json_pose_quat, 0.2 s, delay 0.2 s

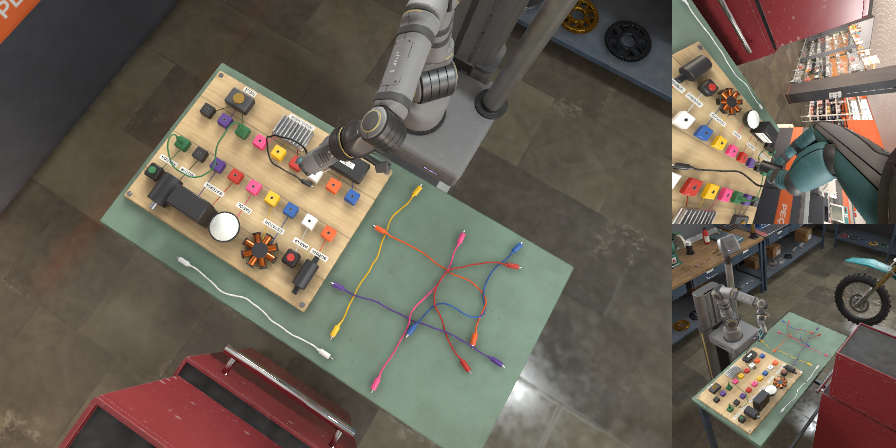R 412 -110 273, -22 -48 -85, 91 -41 0, 2, tips 14 28 104, 13 47 105, 6 38 53. Base. Camera 685 124 1159, -20 -12 -97, -53 85 0
{"arm": {"position": [0.412, -0.110, 0.273], "rotation": [0.146, 0.808, 0.522, -0.229], "gripper": 0.002, "thumb": [0.014, 0.028, 0.104], "index": [0.013, 0.047, 0.105], "middle": [0.006, 0.038, 0.053]}, "base": [0.000, 0.000, 0.000]}

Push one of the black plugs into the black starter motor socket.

{"arm": {"position": [0.411, -0.220, 0.229], "rotation": [0.195, 0.796, 0.469, -0.329], "gripper": 0.000, "thumb": [0.016, 0.047, 0.097], "index": [0.017, 0.027, 0.096]}}
